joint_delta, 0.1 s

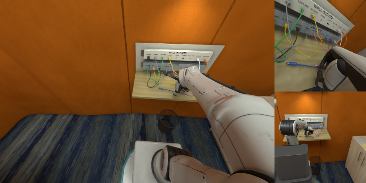R joints 10 -21 134 -34 36 34, 498 -104 905, 7 4 -100, 81 -58 3, 4, tips 24 49 155, 25 86 157, 9 62 105, -14 57 94, -31 56 85. Torso joints 353. Base. Camera 19 161 1418, 67 4 -74, 7 -100 0

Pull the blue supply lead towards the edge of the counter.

R500514492525488465499t500500500i500499500m500500500r500500500l500500500 B500500500
